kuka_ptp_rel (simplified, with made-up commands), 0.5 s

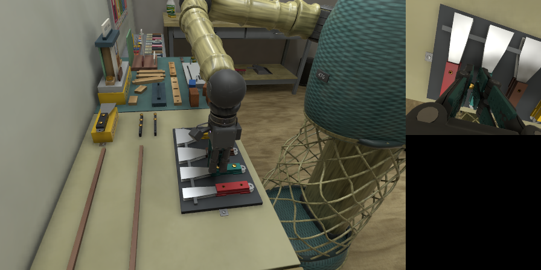R joints 98 11 76 104 94 76 -84, 610 182 74, 1 -1 -100, -7 -100 1, 12. Torso joints 661. Base. Camera 778 635 523, -21 -78 -59, -97 23 4

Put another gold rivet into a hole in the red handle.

PTP_REL {A1 -0.41, A2 -5.20, A3 -0.01, A4 -0.35, A5 -0.36, A6 -0.60, A7 4.91}
GRIP(6.8)
